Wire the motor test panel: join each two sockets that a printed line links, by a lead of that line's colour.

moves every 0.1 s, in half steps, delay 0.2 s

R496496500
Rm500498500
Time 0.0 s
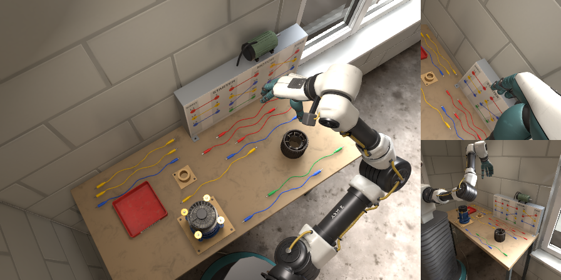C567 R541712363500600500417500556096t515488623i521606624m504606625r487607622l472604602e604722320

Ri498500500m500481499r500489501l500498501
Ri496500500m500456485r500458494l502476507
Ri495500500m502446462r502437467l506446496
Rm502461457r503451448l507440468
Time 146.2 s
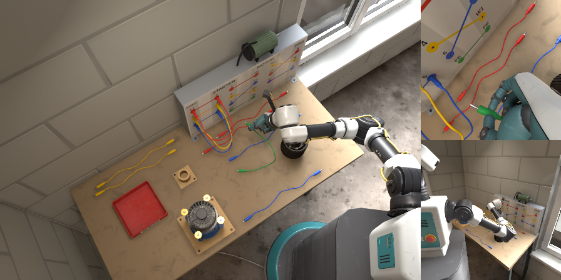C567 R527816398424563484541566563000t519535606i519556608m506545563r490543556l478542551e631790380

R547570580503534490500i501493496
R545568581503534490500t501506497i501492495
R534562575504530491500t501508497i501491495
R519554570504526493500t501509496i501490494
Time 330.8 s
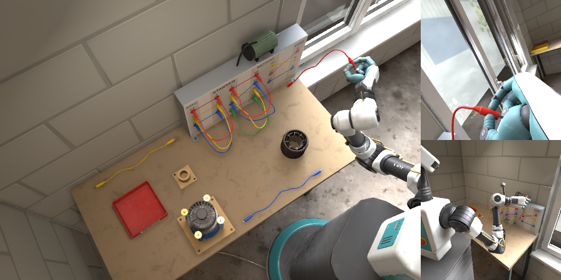C567 R607746422460536584583476550000t518535606i519555608m506545563r490543556l478542551e637807359

hold
R497496496
hold
hold
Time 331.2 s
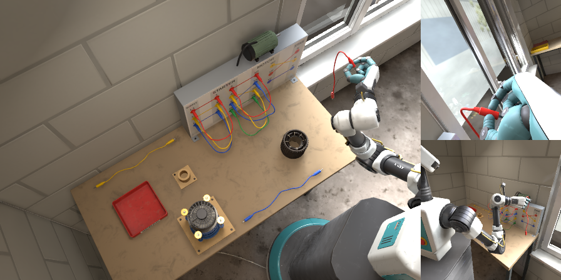C567 R608746422460536584583476550001t518535606i519556608m506545563r490543556l478542551e637807359

hold
hold
hold
hold
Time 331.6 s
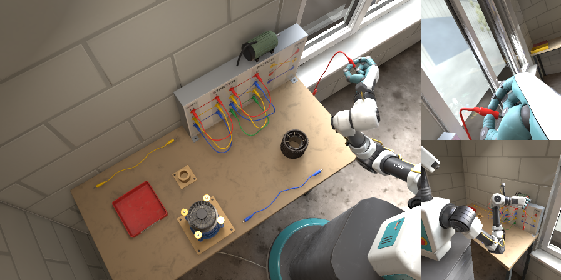C567 R607746422460536584583476550001t518535606i519556608m506545563r490543556l478542551e637807359

hold
hold
hold
hold
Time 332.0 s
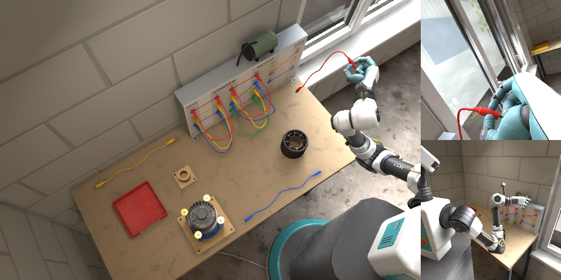C567 R607746422460536584583476550001t518535606i519556608m506545563r490543556l478542551e637807359

hold
hold
hold
hold
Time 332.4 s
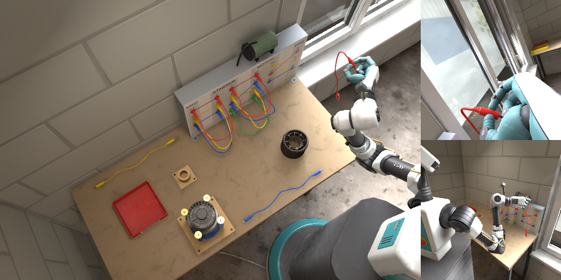C567 R607746422460536584583476550001t518535606i519556608m506545563r490543556l478542551e637807359

hold
hold
hold
hold
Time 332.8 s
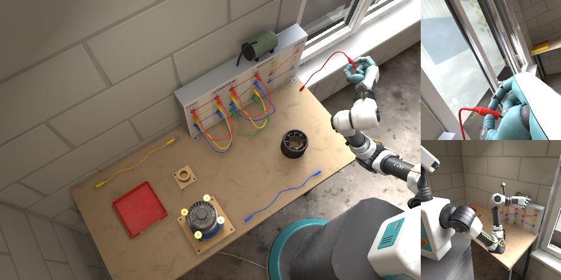C567 R607746422460536584583476550001t518535606i519556608m506545563r490543556l478542551e637807359

hold
hold
hold
hold
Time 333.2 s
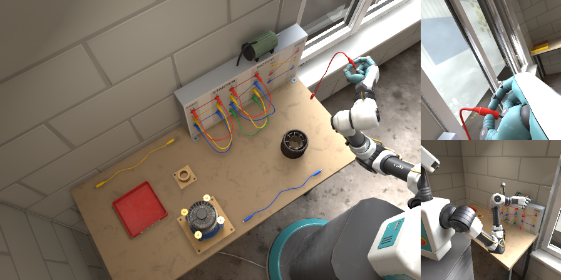C567 R607746422460536584583476550001t518535606i519556608m506545563r490543556l478542551e637807359

hold
hold
hold
hold
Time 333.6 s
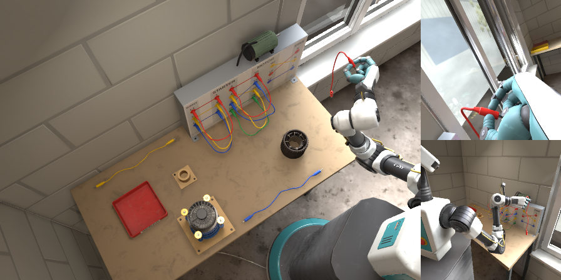C567 R607746422460536584583476550001t518535606i519556608m506545563r490543556l478542551e637807359

hold
hold
hold
hold
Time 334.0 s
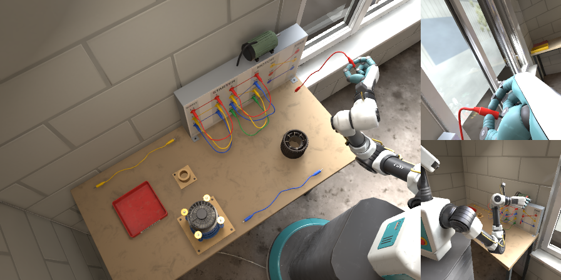C567 R607746422460536584583476550001t518535606i519556608m506545563r490543556l478542551e637807359

hold
hold
hold
hold
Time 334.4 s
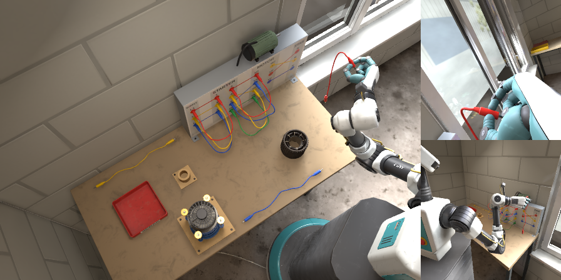C567 R607746422460536584583476550001t518535606i519556608m506545563r490543556l478542551e637807359

hold
hold
hold
hold
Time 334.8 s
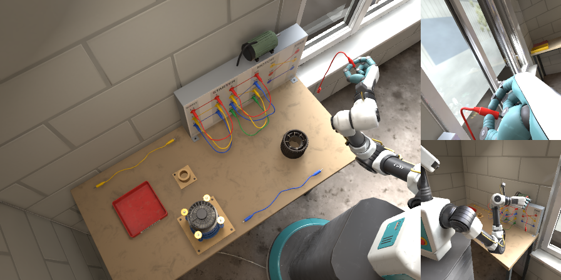C567 R607746422460536584583476550001t518535606i519556608m506545563r490543556l478542551e637807359

hold
hold
hold
hold
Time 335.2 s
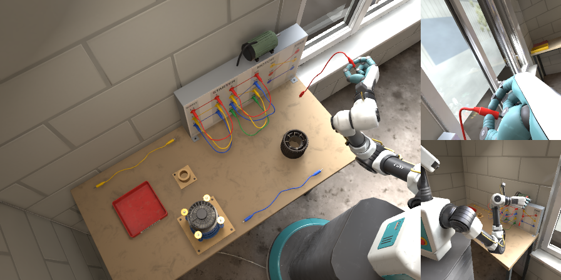C567 R607746422460536584583476550001t518535606i519556608m506545563r490543556l478542551e637807359

hold
hold
hold
hold
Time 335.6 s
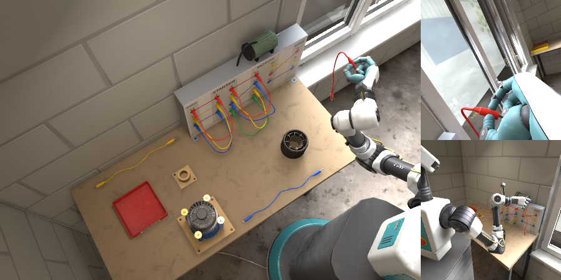C567 R607746422460536584583476550001t518535606i519556608m506545563r490543556l478542551e637807359

hold
hold
hold
hold
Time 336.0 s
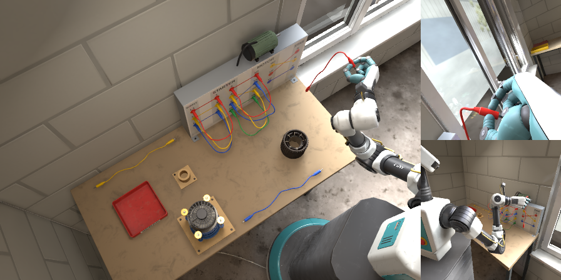C567 R607746422460536584583476550001t518535606i519556608m506545563r490543556l478542551e637807359

hold
hold
hold
B496506506
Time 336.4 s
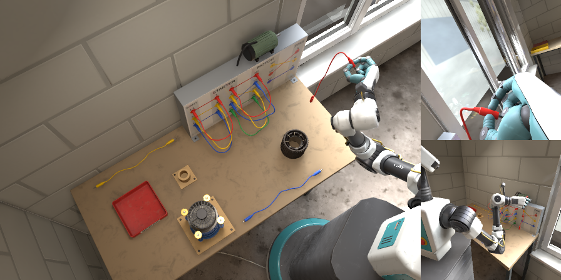C567 R607746422460536584583476550001t518535606i519556608m506545563r490543556l478542551e637807359

B490516516
B483527527
B479533532
B479533531
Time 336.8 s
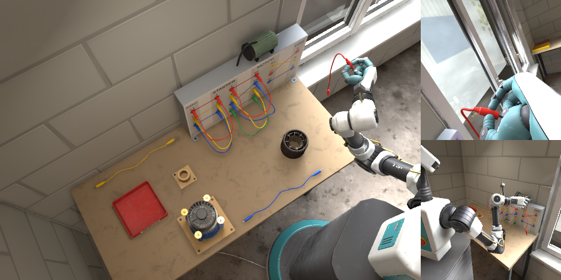C567 R605747420458537583582476552001t518535606i519556608m506545563r490543556l478542551e635808355

B483526525
B491515515
B496508508
B494512512
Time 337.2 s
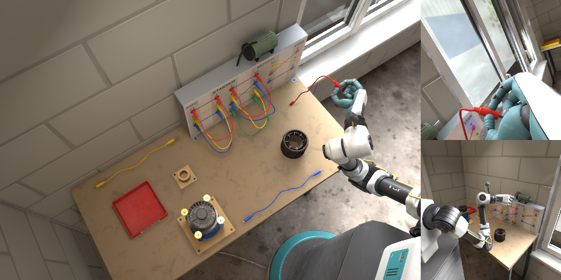C567 R591745397451535580577475559001t518535606i519556608m506545563r490543556l478542551e628808340

B488523523
B484533531
B483536533
B485532529
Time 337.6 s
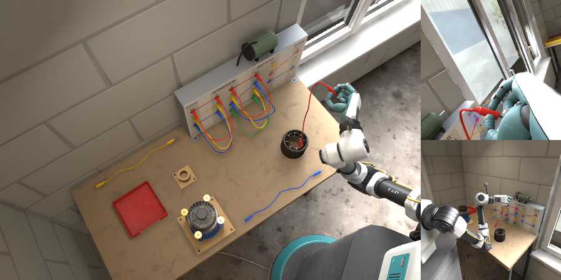C567 R586748395448537577574476562001t518535606i519556608m506545563r490543556l478542551e625807334

B491520518
B496509508
B496510510
B493521520
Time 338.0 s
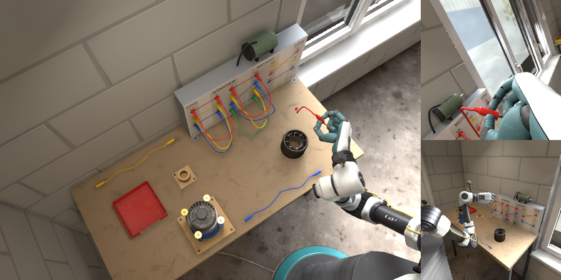C567 R574744369441535573569475568001t518535606i519556608m506545563r490543556l478542551e618807319

B489533530
B486538533
Ri500495498 B488534530
B492525521
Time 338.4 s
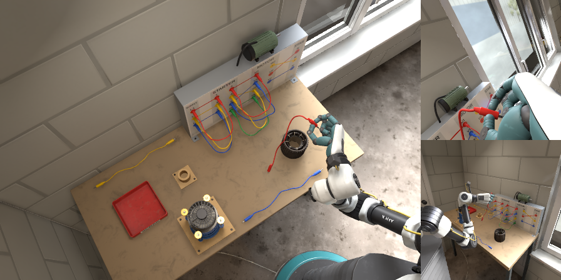C567 R567747365438537569565476572001t518535606i519556608m506545563r490543556l478542551e612808308

hold
hold
hold
hold
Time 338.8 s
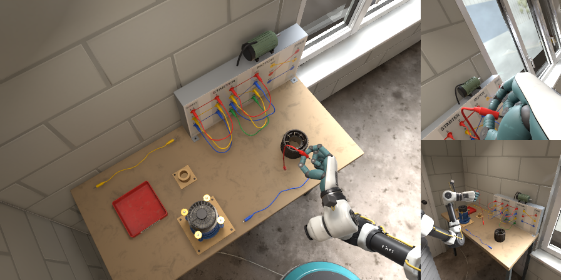C567 R559744342433535566561475575001t518535606i519556608m506545563r490543556l478542551e609807297

hold
hold
hold
hold
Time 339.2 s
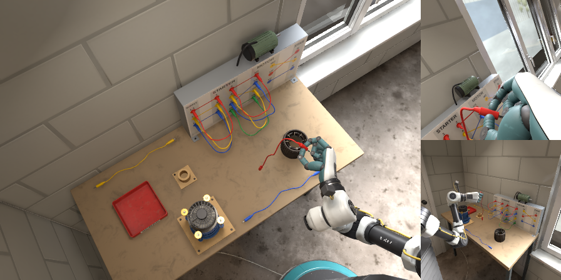C567 R559746348433536565561476576001t518535606i518556608m506545563r490543556l478542551e608807297

hold
hold
hold
hold
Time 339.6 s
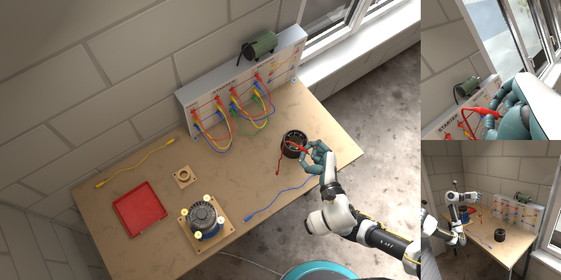C567 R559746346433536565561476576001t518535606i518556608m506545563r490543556l478542551e609807298

hold
hold
hold
hold
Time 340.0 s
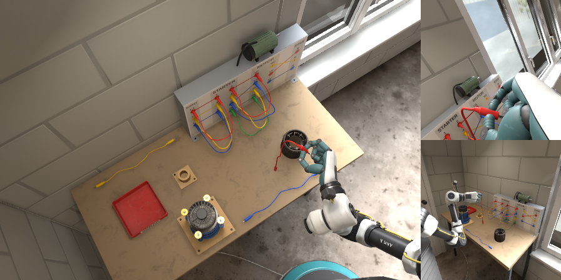C567 R559746346433536565561475576001t518535606i519556608m506545563r490543556l478542551e608807297

hold
hold
hold
hold
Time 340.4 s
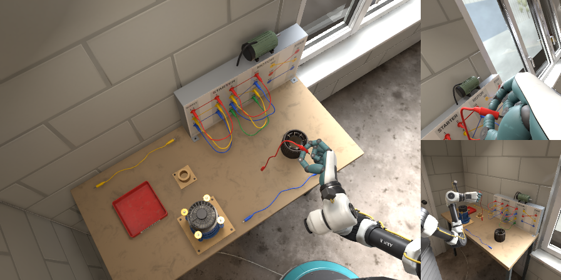C567 R559746346433536565561476576001t518535606i518556608m506545563r490543556l478542551e608807297

hold
R489500499500496500500
R477504502499492497500
R455512509498488495500
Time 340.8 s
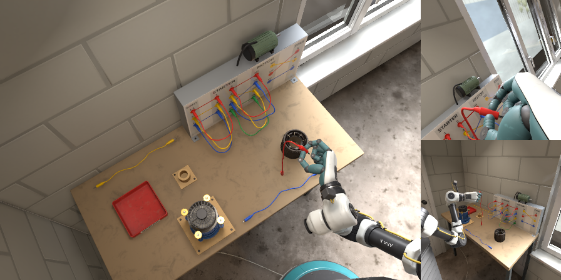C567 R559746346433536565561476576001t518535606i519556608m506545563r490543556l478542551e608807297

R437518513496482494500
R419524518496476491500
R411526520496472491500i501494497
R409530521496472491500t500508496i501493496
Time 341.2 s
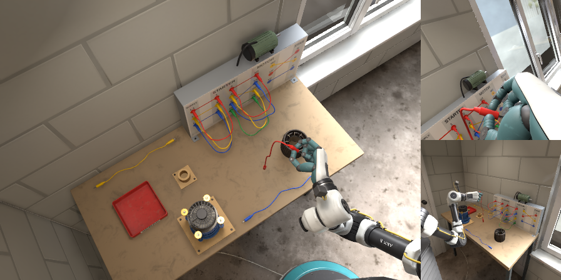C567 R551749348429539559553475581001t518535606i519556608m506545563r490543556l478542551e608807297

R411532520496472491500t501509495i502492495
R417538519496474491500t501510495i502491495
R422544517496474491500t501511494i502490494
R428552515495476493500t501512493i502489493
